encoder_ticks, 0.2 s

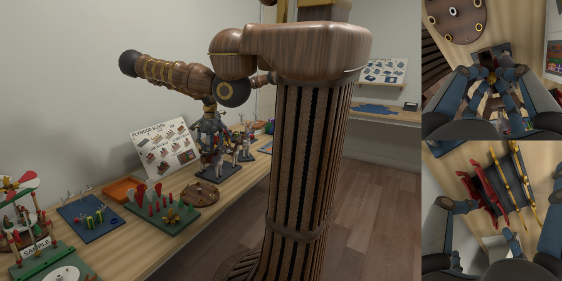R joints 64 84 -107 99 76 -68 -77, 693 -414 115, 13 1 -99, -43 90 -5, 86, tips 0 -53 179, 146 0 157, 0 52 179, -146 0 157. L joints 12 101 -114 126 85 -64 -38, 419 -66 178, 0 0 -100, 87 48 0, 29, tips 0 24 179, 24 0 179, 0 -24 179, -24 0 179. Torso joints 381. Base. Camera -367 931 711, 58 -74 -35, -79 -61 -2
2774,3001,827,3173,2913,1279,1174,86,0,-53,179,146,0,157,0,52,179,-146,0,157,2179,3196,748,3478,3011,1320,1617,29,0,24,179,24,0,179,0,-24,179,-24,0,179,381,0,0,2048

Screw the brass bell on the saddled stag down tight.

2775,3003,829,3174,2914,1279,1174,87,0,-53,179,146,0,157,0,53,179,-146,0,157,2183,3189,756,3479,3010,1310,1877,29,0,25,179,24,0,179,0,-24,179,-24,0,179,380,0,0,2048
